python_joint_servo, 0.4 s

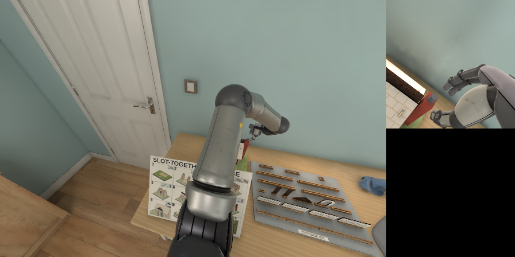R joints -1 126 48 89 -86 51 98, -100 -659 231, 22 -4 -97, -5 -100 3, 34, tips 13 15 104, 20 62 105, 5 62 105, -8 34 56. Torso joints 830. Base. Head -75 40. Camera 71 -85 712, 20 -74 -64, -96 -27 0
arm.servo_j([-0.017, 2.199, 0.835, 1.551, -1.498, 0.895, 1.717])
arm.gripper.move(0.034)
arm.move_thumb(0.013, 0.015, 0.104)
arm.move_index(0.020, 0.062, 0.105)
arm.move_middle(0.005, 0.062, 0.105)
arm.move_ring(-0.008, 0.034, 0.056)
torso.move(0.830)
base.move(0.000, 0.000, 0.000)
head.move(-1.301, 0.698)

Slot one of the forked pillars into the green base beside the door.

arm.servo_j([-0.015, 2.226, 0.813, 1.605, -1.494, 0.917, 1.677])
arm.gripper.move(0.024)
arm.move_thumb(0.013, 0.020, 0.104)
arm.move_index(0.019, 0.057, 0.105)
arm.move_middle(0.005, 0.057, 0.105)
arm.move_ring(-0.009, 0.034, 0.055)
head.move(-1.299, 0.699)
